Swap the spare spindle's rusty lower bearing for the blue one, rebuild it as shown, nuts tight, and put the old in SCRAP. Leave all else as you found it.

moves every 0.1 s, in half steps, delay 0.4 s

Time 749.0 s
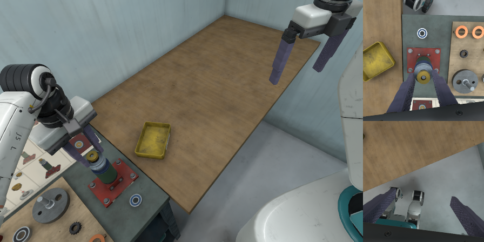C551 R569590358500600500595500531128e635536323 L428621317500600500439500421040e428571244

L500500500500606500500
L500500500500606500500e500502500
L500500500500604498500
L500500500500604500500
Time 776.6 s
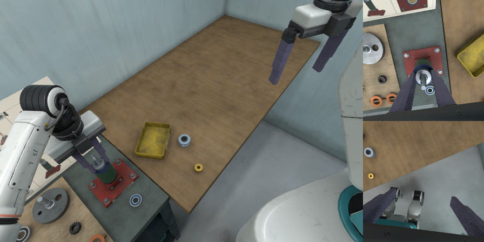C551 R569590358500600500595500531128e635536323 L428633317500600500567500574035e425582244

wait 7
L500496500500454500500
L500496500500408500500
L500496500500394500500
L500496500500394500500e502492498
L500496500500394500500
L500496500500394500500
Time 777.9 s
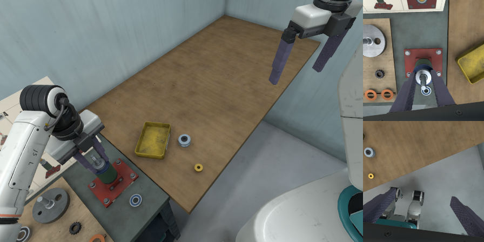C551 R569590358500600500595500531128e635536323 L428633317500600500548500588035e425582244

L500496500500394500500
L500496500500394500500
L500496500500394500500e502490498
L500496500500394500500
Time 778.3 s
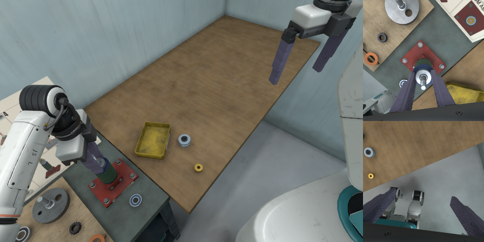C551 R569590358500600500595500531128e635536323 L428633317500600500469500595035e425582244

L500496500500396500500
L500496500500396500500
L500496500500394500500
L500496500500394500500
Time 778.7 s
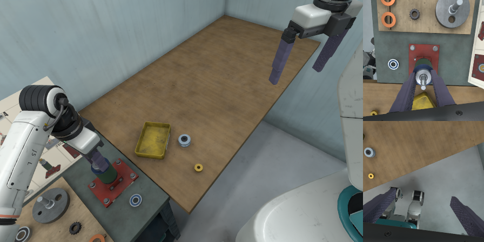C551 R569590358500600500595500531128e635536323 L428633317500600500405500533035e425581244

L500496500500394500500e502490500
L500496500500394500500
L500496500500394500500
L500496500500394500500
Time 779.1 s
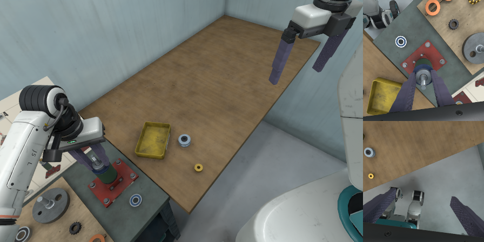C551 R569590358500600500595500531128e635536323 L428633317500600500407500463035e425581244

L500496500500396500500
L500496500500396500500
L500496500500394500500e502490500
L500496500500394500500
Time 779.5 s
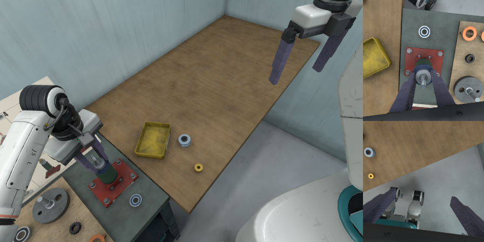C551 R569590358500600500595500531128e635536323 L428633317500600500463500407035e426580243

L500496500500394500500
L500496500500402500500
L500496500500440500500
L500496500500480500500
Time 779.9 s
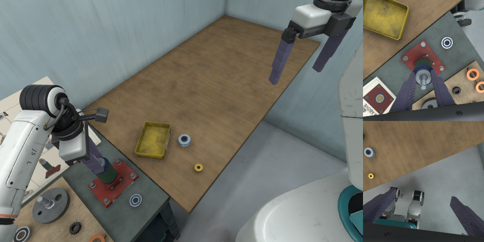C551 R569590358500600500595500531128e635536323 L428632317500600500542500409035e426580243

hold
hold
L500496500500500500511
hold
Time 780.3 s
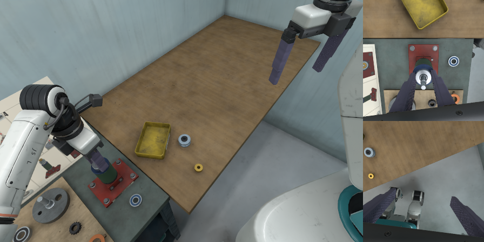C551 R569590358500600500595500531128e635536323 L428632317500600500585500447035e426579244

hold
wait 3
L500502498500524500500
L500502498500568500500e500500502
L500502500500596500500
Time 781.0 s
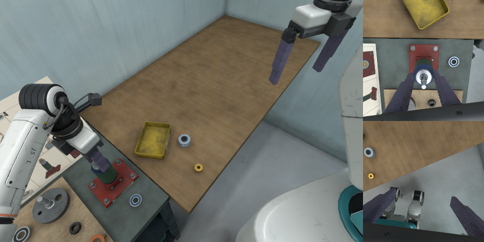C551 R569590358500600500595500531128e635536323 L428632317500600500585500447046e426579244

L500500500500604500500
L500500500500606500500e500498500
L500500500500606500500
L500500500500604500500
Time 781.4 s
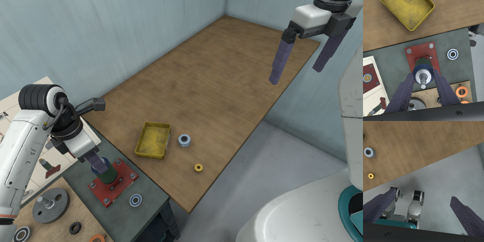C551 R569590358500600500595500531128e635536323 L428632317500600500554500416046e426580244

L500502500500604500500
L500500500500606500500
L500500500500606500500e500500502
L500500500500606500500
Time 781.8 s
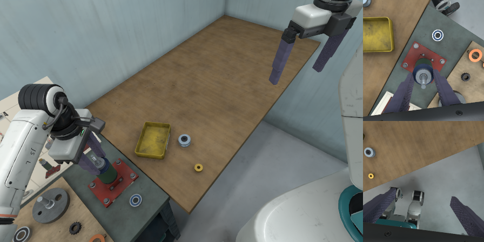C551 R569590358500600500595500531128e635536323 L428632317500600500485500401046e426580244

L500498500500606500500
L500500500500604500500
L500500500500604500500e500500502
L500500500500606500500
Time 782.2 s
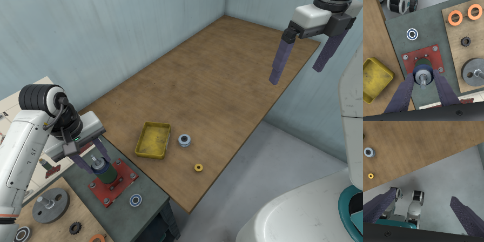C551 R569590358500600500595500531128e635536323 L428632317500600500418500443046e426581244

L500498500500606500500
L500500500500604500500e500498500
L500500500500604498500
L500500500500606500500
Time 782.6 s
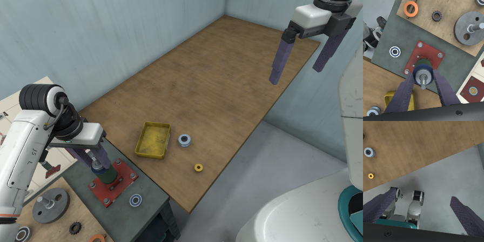C551 R569590358500600500595500531128e635536323 L428632317500600500402500520046e425581244

L500500500500606500500
L500500500500606500500
L500500500500604500500e500500502
L500500500500604500500
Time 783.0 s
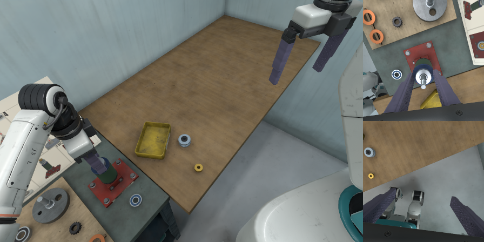C551 R569590358500600500595500531128e635536323 L428632317500600500447500585046e425581244

L500500500500606500500
L500502500498582500500
L500500500500538500500e502492498
L500498500500508500500
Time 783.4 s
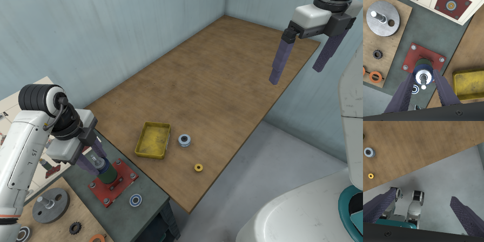C551 R569590358500600500595500531128e635536323 L428632317500600500526500597046e425582244

hold
L500502500500498500460
L500502500500500500460
L500500500500500500460
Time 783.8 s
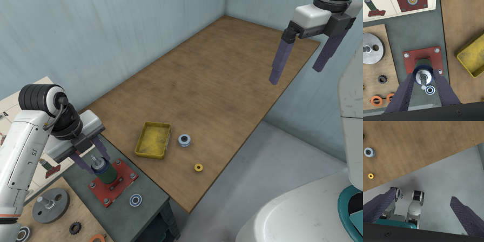C551 R569591358500600500595500531128e635536323 L428632317500600500567500574046e425582244

L500498500500500500462
hold
hold
L500498500500476500500
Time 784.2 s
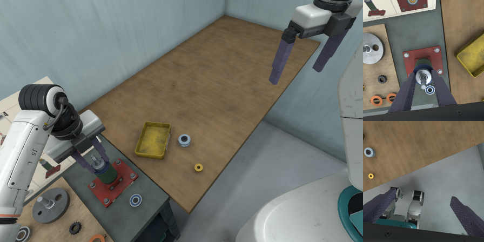C551 R569590358500600500595500531128e635536323 L428632317500600500567500574035e425582244

L500498500500432500500
L500498500500404500500
L500498500500396500500
L500498500500394500500
L500498500500394500500e502492498
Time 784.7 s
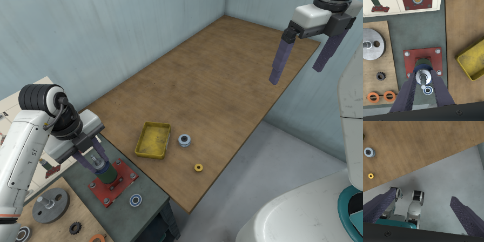C551 R569590358500600500595500531128e635536323 L428632317500600500555500583034e425582244

L500498500500394500500
L500498500500394500500
L500498500500394500500
L500498500498396500500
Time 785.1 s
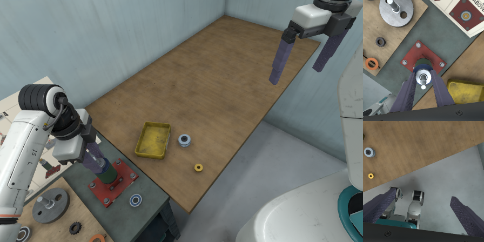C551 R569590358500600500595500531128e635536323 L428632317500600500469500595034e425582244

L500498500500396500500
L500498500500394500500e502490498
L500498500500394500500
L500498500500394500500
